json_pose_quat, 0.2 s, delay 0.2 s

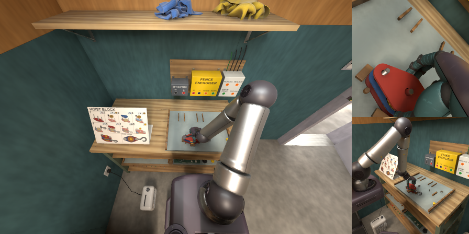R 466 39 73, 0 -1 -100, 99 14 -1, 63, tips 15 8 124, 24 86 126, 7 86 125, -10 42 56, -22 42 51. Base. Camera 18 156 864, 63 2 -78, 3 -100 0
{"arm": {"position": [0.466, 0.039, 0.073], "rotation": [0.002, 0.657, 0.754, -0.006], "gripper": 0.063, "thumb": [0.015, 0.008, 0.124], "index": [0.024, 0.086, 0.126], "middle": [0.007, 0.086, 0.125], "ring": [-0.010, 0.042, 0.056], "little": [-0.022, 0.042, 0.051]}, "base": [0.000, 0.000, 0.000]}

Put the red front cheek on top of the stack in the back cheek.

{"arm": {"position": [0.466, 0.039, 0.077], "rotation": [0.002, 0.658, 0.753, -0.006], "gripper": 0.079, "thumb": [0.015, -0.001, 0.124], "index": [0.025, 0.094, 0.125], "middle": [0.007, 0.094, 0.125], "ring": [-0.010, 0.040, 0.059], "little": [-0.022, 0.041, 0.054]}}
